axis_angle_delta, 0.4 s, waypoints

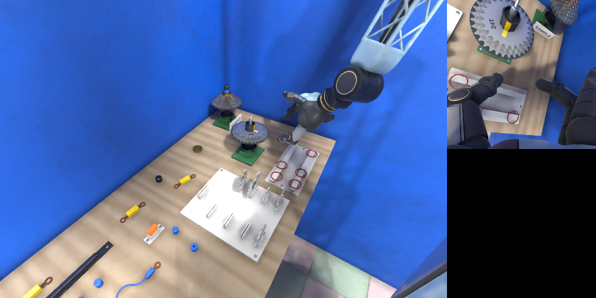R 624 -235 132, 62 10 -78, 60 -70 39, 61, tips 0 -48 174, 30 123 159, 0 36 163, -30 125 157. Camera 184 282 597, 64 -39 -66, -53 -85 -1

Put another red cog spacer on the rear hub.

position: -1.6 -2.4 -1.6; rotation: -0.65 0.70 0.30 23.8; gripper: 5.4; thumb: 0.0 0.6 -0.7; index: 0.0 0.2 -0.2; middle: 0.0 -0.1 -0.1; ring: 0.0 -0.1 0.1
